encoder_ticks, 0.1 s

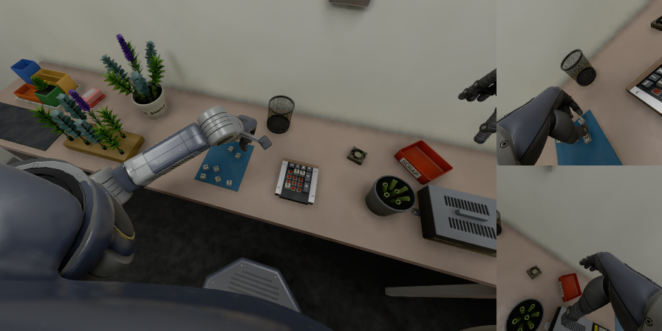R joints 59 81 -52 98 65 -96 25, 517 -314 1164, 0 0 -100, 100 0 0, 96, tips 15 -12 123, 21 106 124, 4 106 125, -13 107 122, -28 104 102. L joints 55 44 -87 110 21 -75 40, 489 144 922, 4 0 -100, -99 12 -4, 9, tips 15 -29 124, 15 -64 125, 6 -44 74, -9 -40 66, -21 -39 60. Torso joints 622. Base. Head 17 59. Camera 99 19 1468, 49 15 -86, 30 -95 0
2723,2966,1462,3158,2788,952,2335,96,15,-12,123,21,106,124,4,106,125,-13,107,122,-28,104,102,2671,2554,1061,3298,2292,1189,2503,9,15,-29,124,15,-64,125,6,-44,74,-9,-40,66,-21,-39,60,622,0,0,2048,2245,2717

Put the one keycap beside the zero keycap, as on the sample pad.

2723,2966,1461,3157,2787,953,2334,96,15,-12,123,21,106,124,4,106,125,-13,107,122,-28,104,102,2781,2571,1036,3267,2379,1257,2391,10,15,-29,125,15,-65,126,6,-43,75,-9,-40,66,-21,-39,60,622,0,0,2048,2245,2716
